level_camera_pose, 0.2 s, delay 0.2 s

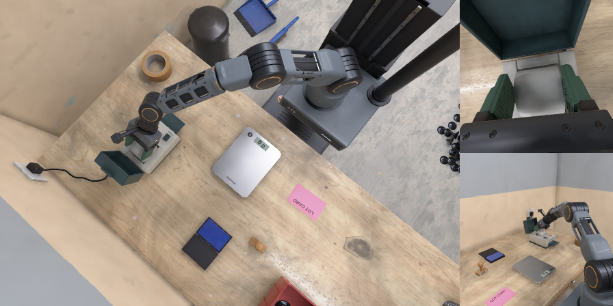R -306 966 183, -43 75 -51, -76 0 65, 62. Camera 1967, 0 99 17, 100 0 0
R423742296457575449424500565062

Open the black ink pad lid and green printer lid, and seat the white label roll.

R423747296457575449424500565049
